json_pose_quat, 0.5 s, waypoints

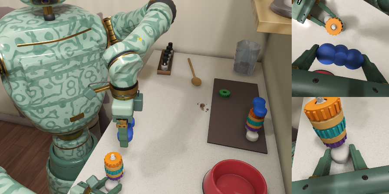R 517 -51 18, -39 82 -42, 90 43 0, 39. L 505 19 193, -1 1 -100, -77 64 1, 92. Base. Camera 953 -243 667, -66 48 -58, 59 81 0
{"right": {"position": [0.517, -0.051, 0.018], "rotation": [0.455, -0.450, -0.712, -0.288], "gripper": 0.039}, "left": {"position": [0.505, 0.019, 0.193], "rotation": [0.004, 0.424, -0.906, -0.005], "gripper": 0.092}, "base": [0.000, 0.000, 0.000]}

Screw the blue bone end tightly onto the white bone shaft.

{"right": {"rotation": [0.456, -0.450, -0.712, -0.288], "gripper": 0.000}, "left": {"position": [0.504, -0.027, 0.197], "rotation": [0.002, 0.436, -0.900, -0.002], "gripper": 0.081}}
